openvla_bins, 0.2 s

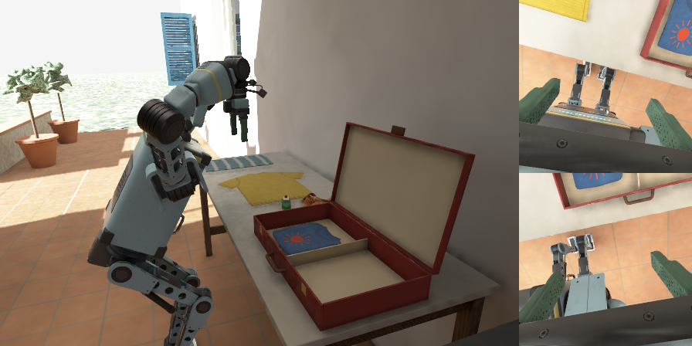R -69 -128 1108, 3 95 31, 34 28 -90, 110. L -95 -241 1405, 3 95 31, 34 28 -90, 110. Base. Camera 1480, -3 -95 -31

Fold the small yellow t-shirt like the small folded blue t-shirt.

128 128 128 128 128 128 255 128 128 128 128 128 128 255 129 155 127
